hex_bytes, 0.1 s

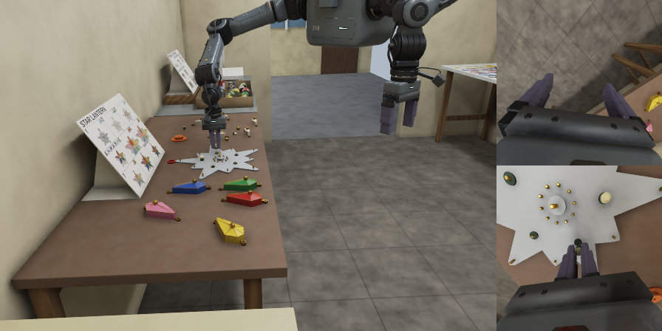R -153 503 1415, 0 100 0, -100 0 -2, 13. L 398 301 953, 0 100 0, -81 0 -59, 94. Base. Camera 545, -1 39 92, 100 4 0

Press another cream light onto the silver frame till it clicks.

800800800800800800FF9800800800800800800000800800800
